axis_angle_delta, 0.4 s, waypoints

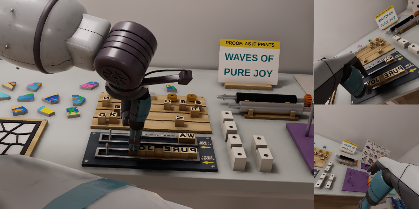R 774 -385 313, 0 0 -100, 100 0 0, 119, tips 21 -14 152, 30 130 154, 6 130 155. L 707 31 54, 0 0 -100, -89 -45 0, 16, tips 21 -32 153, 23 -84 155, 9 -55 92. Camera 26 -273 502, 84 32 -45, 37 -93 5

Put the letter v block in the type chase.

right position: 0.0 0.0 0.0
left position: 6.3 -1.9 2.4; rotation: 0.00 0.01 1.00 30.8; gripper: 1.4; thumb: 0.0 -0.2 0.0; index: 0.0 0.2 0.0; middle: 0.0 0.0 0.0
